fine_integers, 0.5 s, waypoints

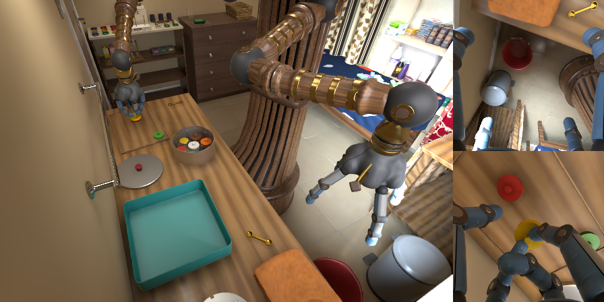R 652 -352 105, -2 -13 -99, 16 98 -13, 19, tips 0 -64 179, 14 -1 178, 0 -26 113, -15 1 179. L 557 674 283, 0 0 -100, 70 -71 0, 195, tips 0 110 179, 110 0 179, 0 -110 179, -110 0 179. Base. Camera 1065 709 798, -53 -52 -67, -71 71 1
65222,-35227,10537,-2466,-31155,2113,1900,0,-6437,17918,1443,-58,17825,0,-2577,11310,-1523,59,17887,55674,67379,28350,-29022,-11938,57,19540,0,10970,17886,10980,0,17880,-1,-10980,17881,-10984,0,17878,0,0,0

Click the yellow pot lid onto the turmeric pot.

61687,-24620,12537,-407,-31287,2036,1825,0,-6446,17919,1037,-83,17625,0,-2566,11312,-1136,88,17708,55694,67457,28263,-29028,-11941,60,19540,0,10970,17886,10979,0,17880,-1,-10981,17880,-10984,0,17878,-1,0,0
